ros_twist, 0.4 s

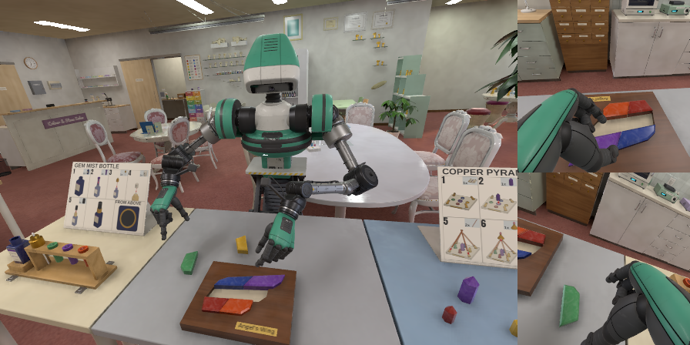R 481 -271 130, 5 24 -97, 98 -21 0, 66, tips 15 -8 124, 14 102 125, 6 44 74, -10 40 66, -22 40 59. L 557 32 114, 13 -58 -80, -98 -21 -1, 23, tips 15 -21 124, 15 -73 125, 6 -44 73, -10 -40 63, -21 -39 59. Base. Camera 1053 173 579, -90 -23 -38, -22 97 -7

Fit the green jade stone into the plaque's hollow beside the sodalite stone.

right_twist: {linear: {x: 0.025, y: 0.033, z: -0.054}, angular: {x: -0.59, y: 0.07, z: 0.35}}
right_gripper: {position: 0.065}
right_thumb: {thumb_x: 0.000, thumb_y: 0.000, thumb_z: 0.000}
right_index: {index_x: 0.000, index_y: 0.000, index_z: 0.000}
right_middle: {middle_x: 0.000, middle_y: 0.000, middle_z: 0.000}
right_ring: {ring_x: 0.000, ring_y: 0.000, ring_z: 0.000}
right_little: {little_x: 0.000, little_y: 0.000, little_z: 0.000}
left_twist: {linear: {x: -0.068, y: 0.189, z: 0.107}, angular: {x: -0.02, y: 0.00, z: 0.14}}
left_gripper: {position: 0.023}
left_thumb: {thumb_x: 0.000, thumb_y: 0.000, thumb_z: 0.000}
left_index: {index_x: 0.000, index_y: 0.000, index_z: 0.000}
left_middle: {middle_x: 0.000, middle_y: 0.001, middle_z: 0.003}
left_ring: {ring_x: 0.000, ring_y: 0.000, ring_z: 0.006}
left_little: {little_x: 0.000, little_y: 0.000, little_z: 0.000}
cmd_vel: {linear: {x: 0.000, y: 0.000}, angular: {z: 0.000}}
